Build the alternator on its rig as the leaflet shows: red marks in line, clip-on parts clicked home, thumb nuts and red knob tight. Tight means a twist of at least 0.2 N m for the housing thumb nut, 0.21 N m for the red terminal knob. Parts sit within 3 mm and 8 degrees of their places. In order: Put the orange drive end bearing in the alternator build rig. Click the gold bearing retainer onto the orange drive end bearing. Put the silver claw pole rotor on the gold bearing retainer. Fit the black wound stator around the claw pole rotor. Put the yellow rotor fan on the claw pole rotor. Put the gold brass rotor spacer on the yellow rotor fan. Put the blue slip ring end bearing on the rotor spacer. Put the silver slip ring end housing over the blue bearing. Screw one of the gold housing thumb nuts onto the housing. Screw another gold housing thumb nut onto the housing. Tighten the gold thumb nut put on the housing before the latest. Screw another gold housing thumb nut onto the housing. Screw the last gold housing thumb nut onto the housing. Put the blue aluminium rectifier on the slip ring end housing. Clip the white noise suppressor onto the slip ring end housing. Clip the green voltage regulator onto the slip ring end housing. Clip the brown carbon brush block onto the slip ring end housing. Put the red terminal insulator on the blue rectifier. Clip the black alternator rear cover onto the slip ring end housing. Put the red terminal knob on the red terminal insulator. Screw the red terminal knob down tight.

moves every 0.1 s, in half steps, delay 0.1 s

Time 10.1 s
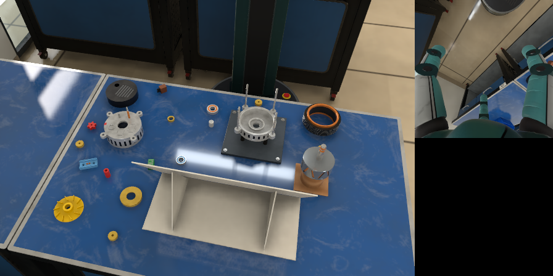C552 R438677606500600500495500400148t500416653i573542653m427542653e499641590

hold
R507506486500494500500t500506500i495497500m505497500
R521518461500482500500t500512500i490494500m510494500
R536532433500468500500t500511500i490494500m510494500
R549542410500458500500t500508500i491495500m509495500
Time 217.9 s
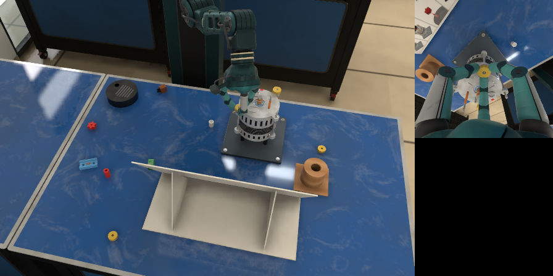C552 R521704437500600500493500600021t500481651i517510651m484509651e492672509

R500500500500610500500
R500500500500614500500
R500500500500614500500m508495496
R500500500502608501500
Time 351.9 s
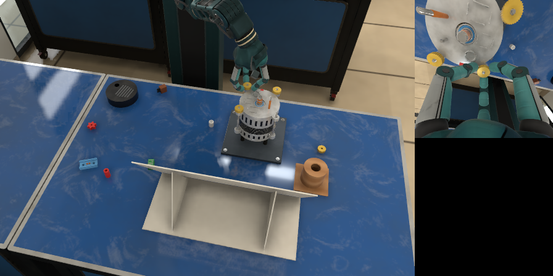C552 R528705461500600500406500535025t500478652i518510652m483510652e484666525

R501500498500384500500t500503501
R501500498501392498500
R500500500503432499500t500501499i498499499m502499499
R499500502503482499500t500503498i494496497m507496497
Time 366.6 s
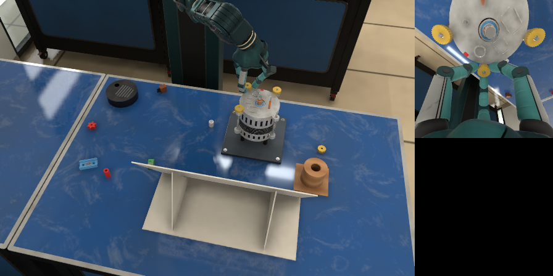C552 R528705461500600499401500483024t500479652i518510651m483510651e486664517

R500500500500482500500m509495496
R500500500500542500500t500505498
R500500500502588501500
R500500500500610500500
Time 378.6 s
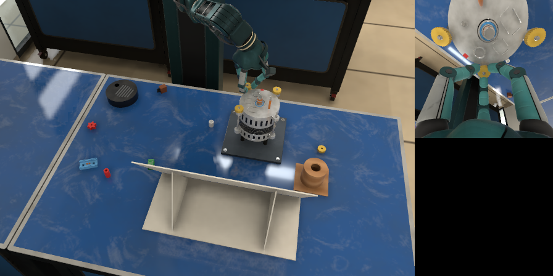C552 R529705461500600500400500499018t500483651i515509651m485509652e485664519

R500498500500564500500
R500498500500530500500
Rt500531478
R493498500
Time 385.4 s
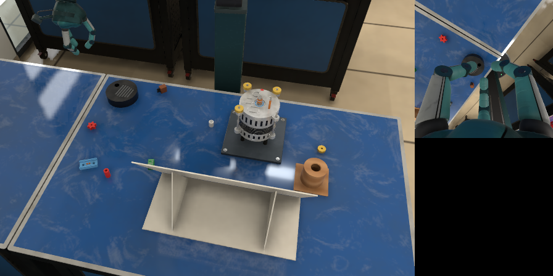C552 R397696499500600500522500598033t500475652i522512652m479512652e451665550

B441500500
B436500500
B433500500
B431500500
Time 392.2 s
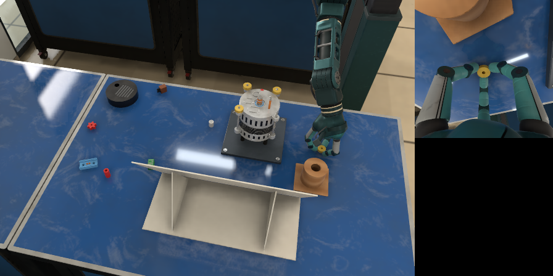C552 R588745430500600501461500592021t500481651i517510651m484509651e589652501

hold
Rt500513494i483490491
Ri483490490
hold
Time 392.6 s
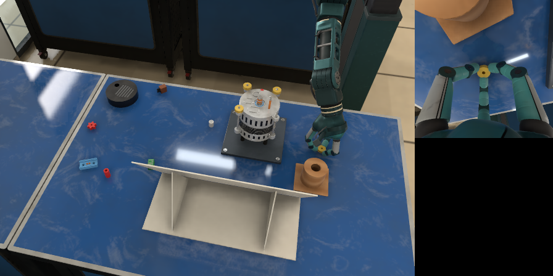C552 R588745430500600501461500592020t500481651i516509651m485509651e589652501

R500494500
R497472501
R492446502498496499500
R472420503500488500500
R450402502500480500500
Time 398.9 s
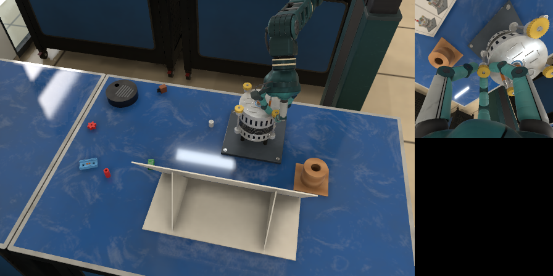C552 R547704431500600501493499600024t500479652i518510652m483510652e575653508

R500498500498386499500t500503499i495497498m505497498
R500498500498392499500t500507498i492495497m509495496
R501498498499432497500t500508497i490494495m510494495
R501498498501482498500
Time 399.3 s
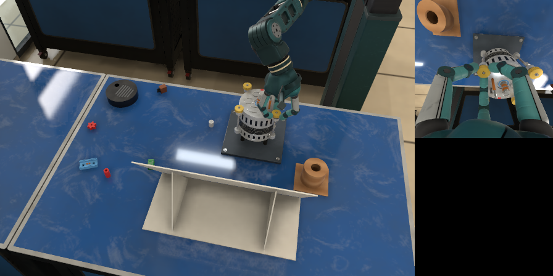C552 R547704431499600500419500558021t500480651i516510651m484509651e567644500

R500498500500542500500
R500498500500590500500i491495496
R500498500500612500500
R500498500500614500500
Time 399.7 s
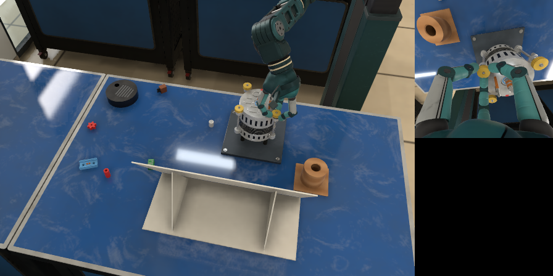C552 R547704431500600501438500578021t500481651i516509651m484509651e569647502

R500498500499614502500
R501498498499606502500t500505498i493496497m507496497
R501498498499568502500t500502499i498499499m502499499
R501498498499518502500t500499500i501500500m499500500
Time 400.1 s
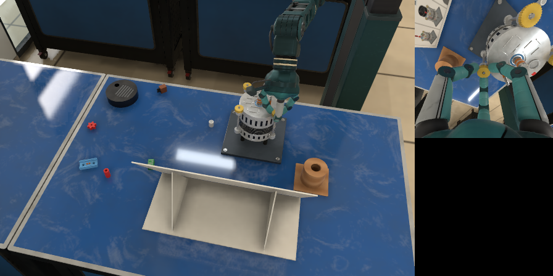C552 R547704431500600500521500598021t500481651i516509652m484509652e577654508

R500500500500458500500
R499500502501412498500t500499500
R499502502500390500500
R500500500500384500500
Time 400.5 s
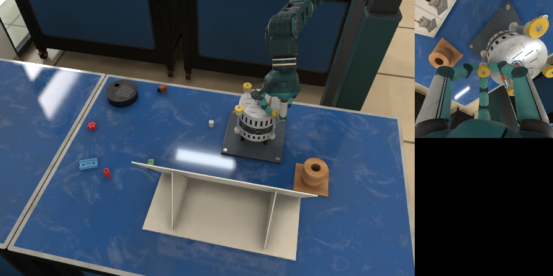C552 R547704431500600500484499599024t500479652i518510652m483510652e575653508

R500500500501384498500t500503499i495497498m505497498
R500498500499392497500t500506498i491495496m509495496
R500500500499432497500t500507497i490494495m510494495
R501500498501482498500i492495496
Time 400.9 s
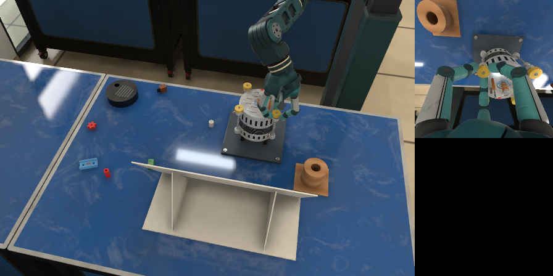C552 R547704431499600500423499564022t500480651i516509651m484509652e567644500

R502498501501542498500
R502500501500588500500
R502500501500610500500t500506498
R502500501500614500500
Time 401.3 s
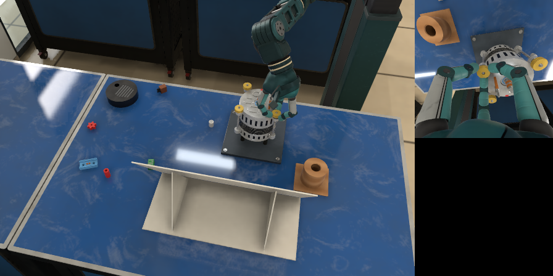C552 R547704431500600500438500578021t500480651i516509651m484509651e569647502

R502500501500616500500
R501500498499608502500
R501498498499568502500
R501498498499526502500
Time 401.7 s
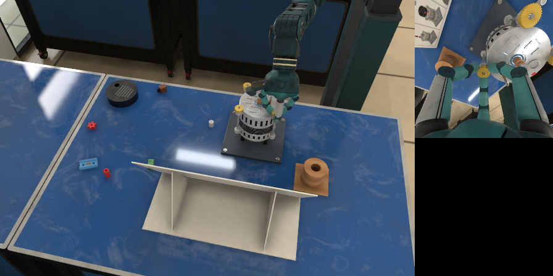C552 R547704431500600500521500598021t500481651i516509651m484509651e577654508

hold
hold
Rt500504498i494496497m507496497
R500500500500490500500t500501499i498499499m502499499
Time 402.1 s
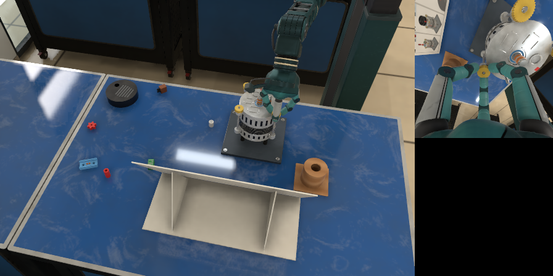C552 R547704431500600500526500597021t500481651i516509651m484509651e578655508

R500500500500452500500t500499500i501500500m499500500
R500500500502412501500
R500500500502390501500
R498500499501386498500t500499500
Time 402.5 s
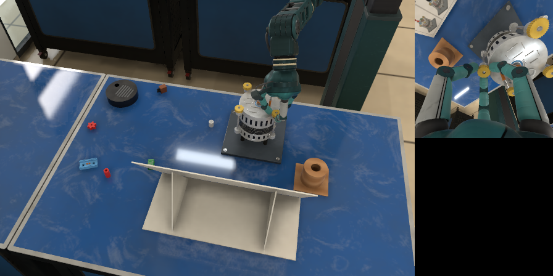C552 R547704431499600501483499599024t500479651i518510652m483510652e575653508

R498500499499384497500t500502499i495497498m504497498
R500500500498392499500t500506498i491495496m508495496
R500498500498432499500t500507498i490494496m510494496
R500498500501482498500
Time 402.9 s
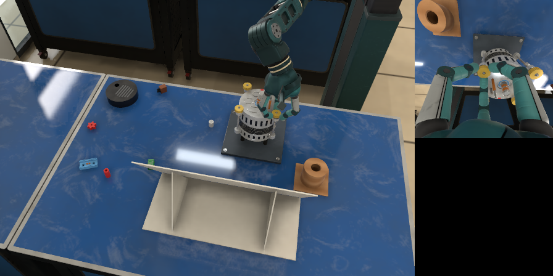C552 R547705431499600500423500563022t500480651i517510651m484509651e567644500

R500498500501544498500m509495496
R500500500500590500500
R500500500499610502500
R502500501500614500500
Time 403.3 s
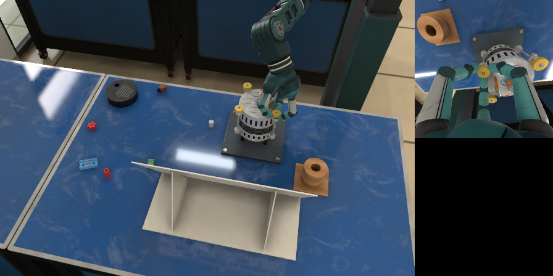C552 R547704431500600500446500584021t500481651i516509651m484509652e568647502

R500500500500614500500
R500500500500608500500t500504498i494497497m507496497
R501500498499568502500t500501499i498499499m502499499
R501500498499518502500t500499500i501500500m499500500
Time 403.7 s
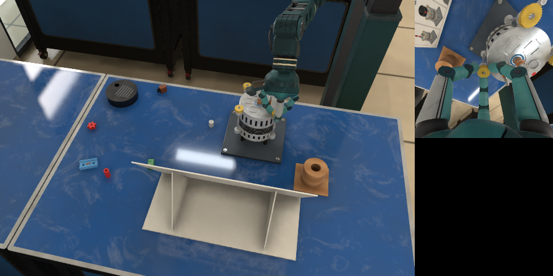C552 R547704431501600500521500598021t500481651i516509652m484509652e576654508

R500500500502456501500t500498500m499501500
R499500502502412501500t500499500
R500500500500390500500
R500500500499386497500t500498501i501501501m501499501
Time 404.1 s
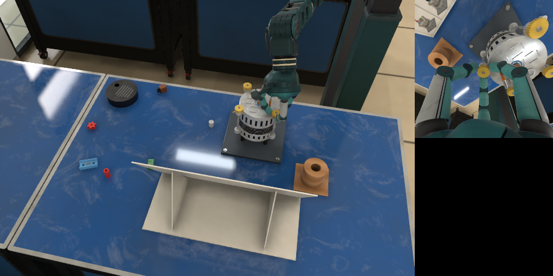C552 R547704431499600501483499599025t500479652i518510652m482510652e575653507

R500500500499386497500t500500501i499499500m501499500
R500500500498392499500t500503499i494497498m505497498
R501498498498432499500t500507497i490494495m509495495
R501498498501482498500t500507497i490494495m509495495
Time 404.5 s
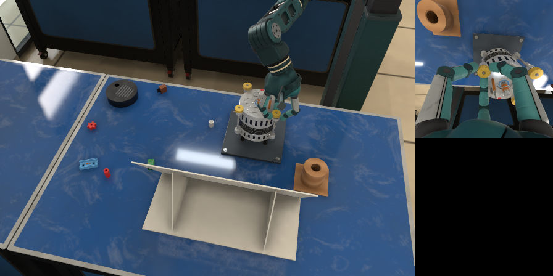C552 R547705431499600500423500563023t500479652i517510652m483510652e567644500

R500498500500544500500t500505498
R500498500500590500500
R500498500500610500500t500502499i495497497m505497497
R500498500500614500500t500503499i494497497m506496497
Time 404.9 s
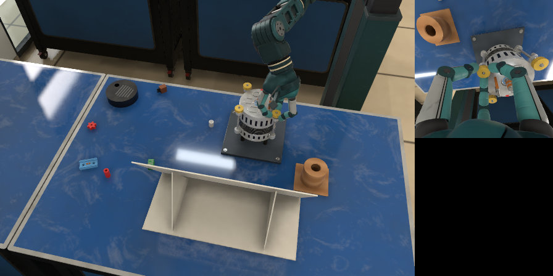C552 R547705431500600500438500578021t500480651i516509651m484509651e569647502

R500498500499614502500t500504498i492496496m507496496
R501498498499608502500i494497497m506497497
R501498498499568502500t500501499i498499499m502499499
R501498498499518502500t500499500i501500500m499500500
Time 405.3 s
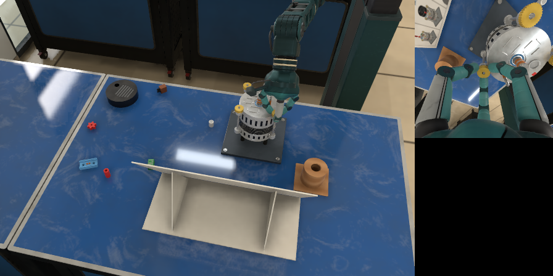C552 R547705431500600500521500598021t500480651i516509651m484509651e577654508

R500498500500458500500
R499500502500412500500
R499500502500388500500
R500502500500384500500t500498501
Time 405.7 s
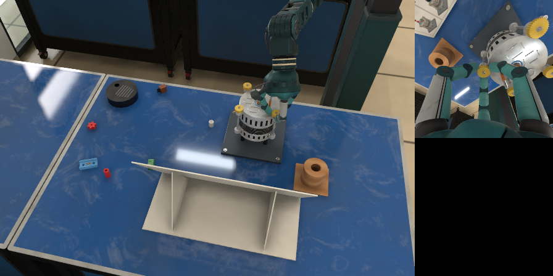C552 R547704431499600500483500599024t500479651i518510652m483510652e575653508

R500500500501386498500t500502499i495497498m504498498
R500500500501394498500t500505498i492495496m508495496
R501498498499432497500t500507498i490494496m510494496
R503498499499482497500i492495496m509495496
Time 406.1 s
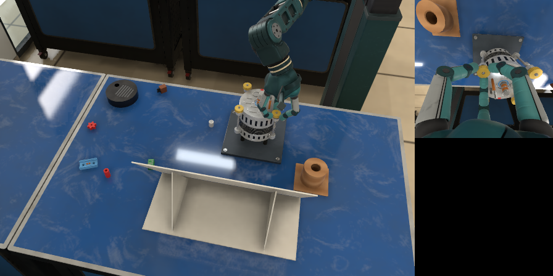C552 R547705431499600500423499564022t500480651i516509651m484509651e567644500

R502498501501542498500
R502500501500588500500
R502500501500610500500t500504498i494497497m507496497
R502500501500614500500t500505498i493496497m508495496
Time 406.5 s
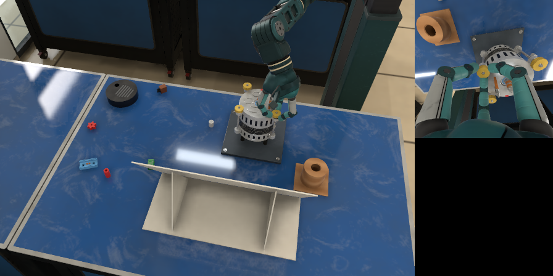C552 R547705431500600500446500584021t500480651i515509651m484509651e569647502

R503500499500616500500i492496496
R501500498499608502500
R501500498499568502500
R501498498499526502500
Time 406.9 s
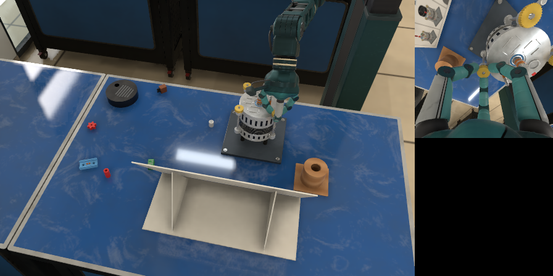C552 R547705431501600500514499599021t500480651i516509651m484509651e577654508

hold
hold
Rt500504498i494497497m506496497
R501500498500492500500t500501499i498499499m502499499
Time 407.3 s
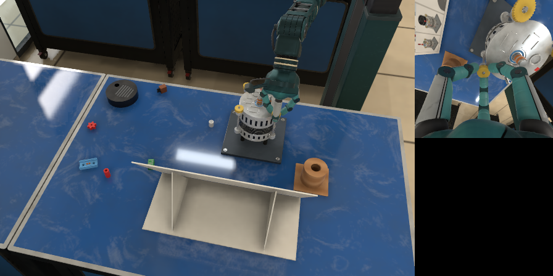C552 R547704431500600500525500597021t500480651i516509651m484509651e578655508

R500500500502452501500t500499500i501500500m499500500
R500500500502412501500
R498500499500390500500
R498500499499386497500t500499500
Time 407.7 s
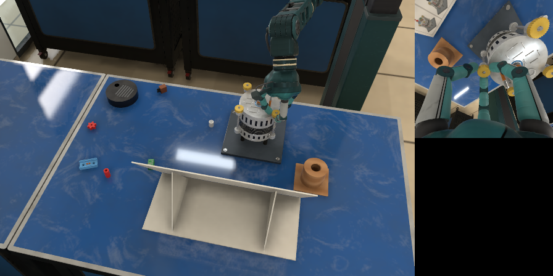C552 R547705431499600501483499599024t500479651i518510652m483510651e575653507

R498500499499384497500t500502499i495497498m504498498
R500500500498394499500t500506498i491495496m508495496
R500498500498432499500t500507498i490494496m510494496
R500498500500482500500m509495496
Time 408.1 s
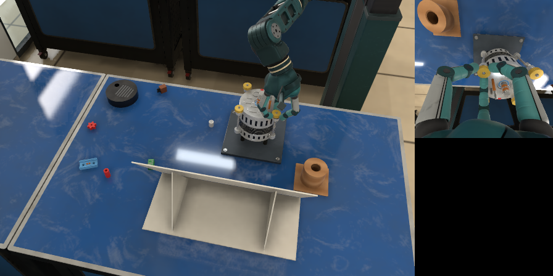C552 R547705431500600500423500564022t500480651i516509651m484509651e567644500

R500498500502542501500
R500500500502590501500
R502500501500610500500t500504498i493496496m508495496
R502500501500614500500t500505498i492496496m509495496
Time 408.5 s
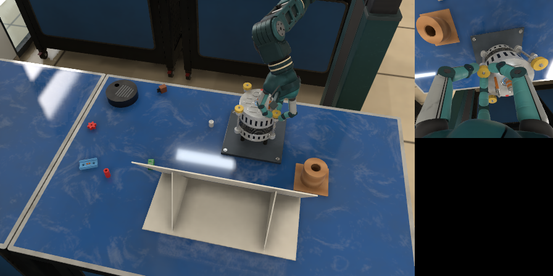C552 R547705431500600501438499578021t500481651i516509651m484509651e569647502

R500500500500614500500
R500500500499606502500t500504498i494496497m506496497
R500500500499568502500t500501499i498499499m502499499
R500500500499518502500t500499500i501500500m499500500
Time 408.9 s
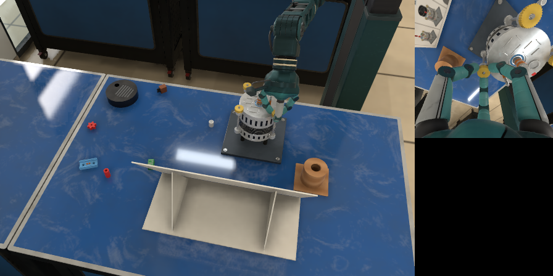C552 R547705431501600501514499599021t500481651i516509651m484509651e577654508

R500500500500458500500t500499500
R500500500500412500500
R500500500500390500500
R500500500500386500500t500499501
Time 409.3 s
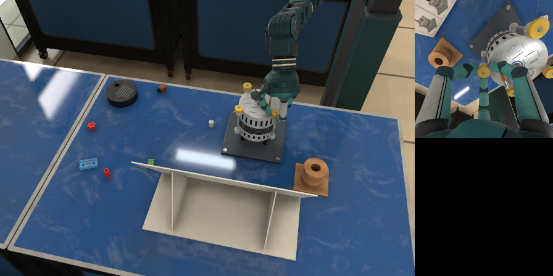C552 R547705431500600500483500599024t500479651i518510652m483510652e575653508

R500500500501386498500t500502499i495497498m504498498
R500500500499394497500t500506498i491495496m508495496
R501498498499432497500t500507497i490494495m509495496
R501498498498482499500
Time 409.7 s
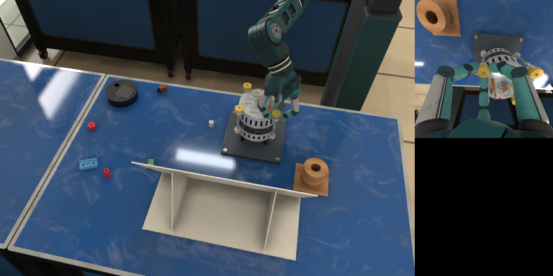C552 R547705431500600500423499564022t500480651i517510651m484509651e567644500

R501498498500542500500
R500498500500588500500
R500498500500610500500t500504499i493496497m507496497
R500498500499616502500t500505498i492496496m508496496
